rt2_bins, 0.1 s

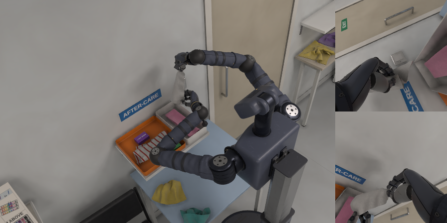R 608 -15 728, 28 -4 -96, 95 -14 28, 0, tips 15 41 123, 21 56 126, 4 55 125, -13 50 122, -27 53 109. L 583 12 531, 90 29 -31, -31 95 0, 3, tips 16 -41 122, 21 -58 124, 4 -60 124, -12 -57 122, -28 -59 109. Base. Camera -460 776 1763, 60 -37 -71, -63 -77 -13

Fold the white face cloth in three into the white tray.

0 128 128 128 128 128 128 254 128 128 128 128 128 128 128 128 128 128 128 128 128 128 128 128 128 128 128 128 128 255 128 128 128 128 128 128 128 128 128 128 128 128 128 128 128 128 128 128
